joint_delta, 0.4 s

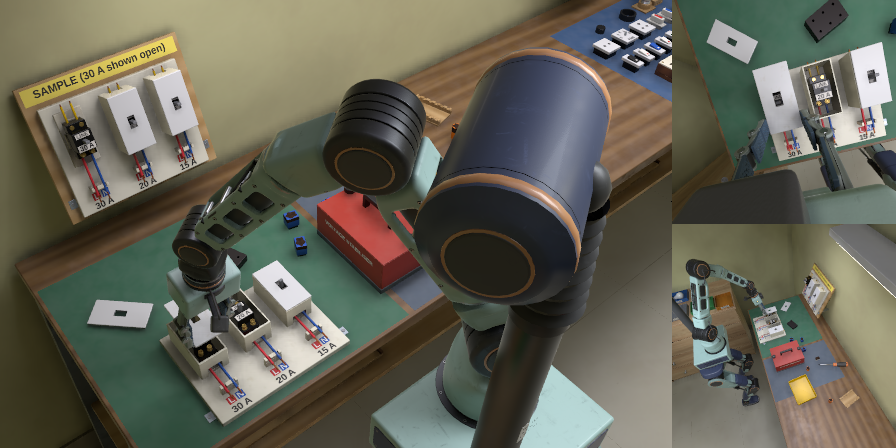R joints -54 25 -20 119 1 27 36, 427 247 922, 22 -1 -97, -1 -100 1, 56. Torso joints 364. Base. Camera -284 539 1920, 55 -44 -71, -62 -78 1

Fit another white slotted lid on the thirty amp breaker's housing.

R504516511509507472494490 B500500500
